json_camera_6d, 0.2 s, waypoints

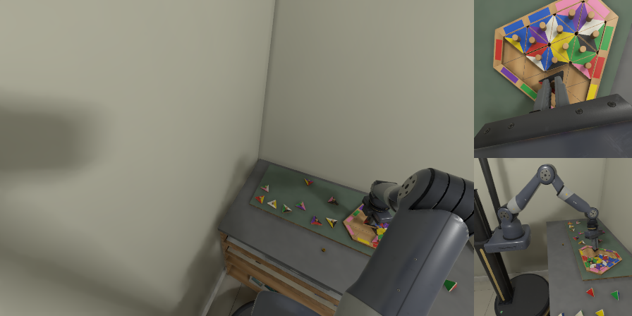R 607 282 732, 29 73 62, -1 65 -76, 10. Base. Camera 768, 0 -75 -66
{"arm": {"position": [0.607, 0.282, 0.732], "rotation": [0.956, -0.213, -0.202, -0.014, 0.655, -0.756], "gripper": 0.010}, "base": [0.000, 0.000, 0.000]}

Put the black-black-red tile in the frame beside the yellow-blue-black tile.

{"arm": {"position": [0.612, 0.300, 0.728], "rotation": [0.953, -0.171, -0.250, -0.084, 0.645, -0.759], "gripper": 0.000}, "base": [0.000, 0.000, 0.000]}
